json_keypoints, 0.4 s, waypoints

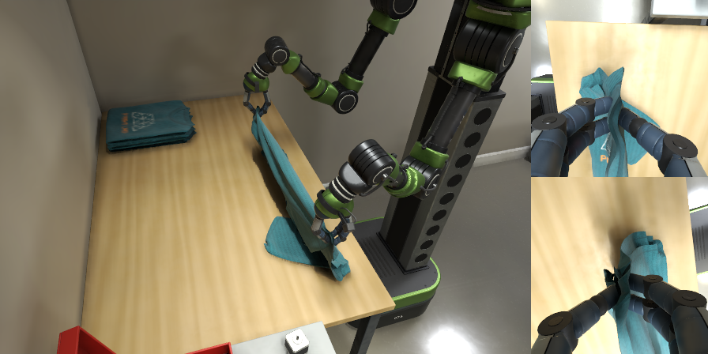R 560 -213 1021, -2 -1 -100, -98 20 2, 1, tips 0 -6 145, 12 13 147, -12 11 146. L 546 412 1011, -2 0 -100, 100 -7 -2, 0, tips 0 5 146, 12 -13 146, -12 -12 146. Base. Camera 875 956 1716, -22 -74 -64, -96 28 1
{"right": {"points": [562.6, -212.0, 1140.5, 570.6, -214.9, 1020.3, 550.1, -210.8, 1020.7], "thumb": [0.0, -6.1, 144.9], "index": [11.5, 12.8, 146.6], "middle": [-11.5, 11.2, 146.3]}, "left": {"points": [548.7, 412.2, 1131.0, 556.4, 411.0, 1010.9, 536.1, 412.3, 1011.3], "thumb": [0.0, 4.7, 145.8], "index": [11.5, -13.1, 146.4], "middle": [-11.5, -12.4, 146.4]}, "base": [0.0, 0.0, 0.000]}

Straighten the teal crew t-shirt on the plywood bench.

{"right": {"points": [623.1, -210.9, 1094.8, 622.8, -214.0, 974.4, 603.3, -209.9, 976.0], "thumb": [0.0, 26.3, 123.2], "index": [11.5, -14.9, 132.8], "middle": [-11.5, -15.2, 132.7]}, "left": {"points": [607.1, 412.0, 1086.2, 606.8, 411.0, 965.8, 586.9, 412.1, 967.5], "thumb": [0.0, -29.6, 121.3], "index": [11.5, 13.9, 132.7], "middle": [-11.5, 14.3, 132.8]}, "base": [-0.2, 0.0, 0.000]}
